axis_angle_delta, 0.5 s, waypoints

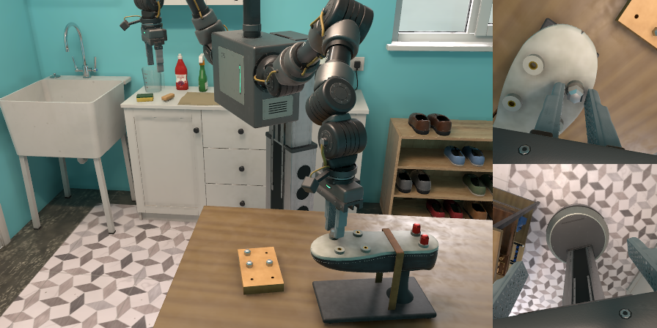R 382 -64 398, 0 0 -100, 0 -100 0, 110. L 239 772 189, 1 0 -100, -3 -100 0, 23. Camera 765 1437 726, -39 -82 -42, -90 44 -1

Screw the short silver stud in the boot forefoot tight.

right position: 0.0 0.0 0.0; rotation: -0.17 -0.13 -0.98 0.1
left position: 0.0 0.0 -0.1; rotation: -0.01 0.01 -1.00 15.2; gripper: 1.0
